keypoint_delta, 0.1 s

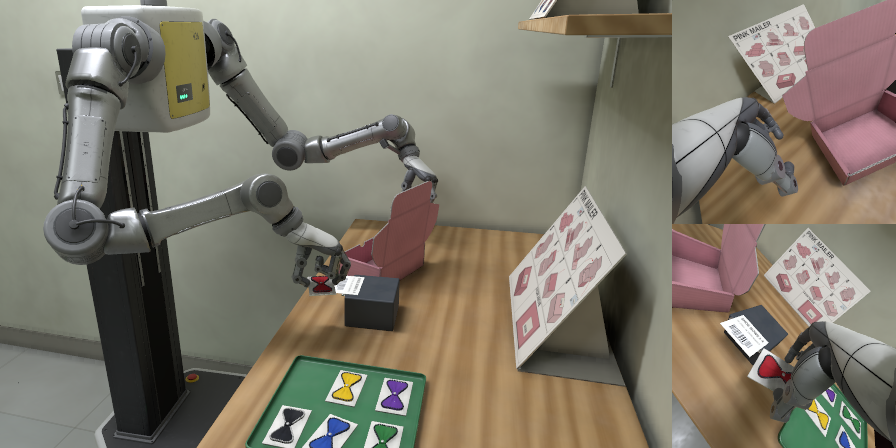R -35 503 1000, 0 100 -1, 100 0 9, 29, tips 14 19 123, 17 80 124, 7 48 69, -11 47 61. L 226 493 1475, -20 95 -23, -77 -1 64, 25, tips 15 -22 122, 17 -79 123, 7 -47 80, -11 -43 72. Base. Camera 1430, 0 35 94, 100 1 0

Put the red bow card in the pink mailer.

R508484552515500500484500505t501513497i502488496m500500499r500500500 L500500500497500503504500497t500500500i500501500m500500501r500500500 B500500500
